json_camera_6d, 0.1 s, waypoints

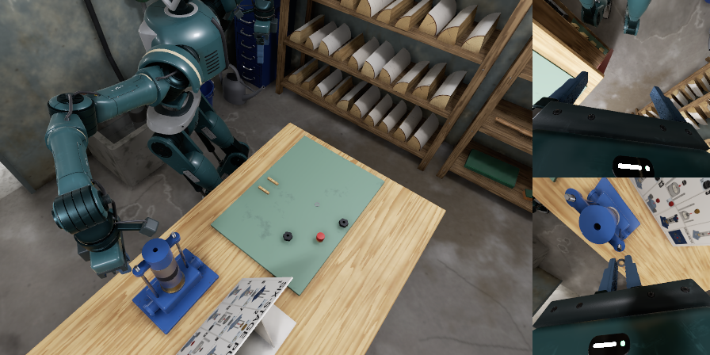R -290 175 674, -3 61 80, 37 75 -56, 14. L -10 -457 1185, -2 61 79, 16 -78 60, 110. Base. Camera 937, 2 -61 -79
{"right": {"position": [-0.290, 0.175, 0.674], "rotation": [0.930, -0.277, 0.242, 0.367, 0.746, -0.556], "gripper": 0.014}, "left": {"position": [-0.010, -0.457, 1.185], "rotation": [-0.986, -0.145, 0.081, 0.164, -0.781, 0.602], "gripper": 0.110}, "base": [0.000, 0.000, 0.000]}

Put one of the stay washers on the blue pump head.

{"right": {"position": [-0.275, 0.189, 0.702], "rotation": [0.929, -0.278, 0.242, 0.368, 0.745, -0.556], "gripper": 0.012}, "left": {"position": [-0.010, -0.456, 1.186], "rotation": [-0.986, -0.145, 0.080, 0.164, -0.781, 0.602], "gripper": 0.110}, "base": [0.000, 0.000, 0.000]}
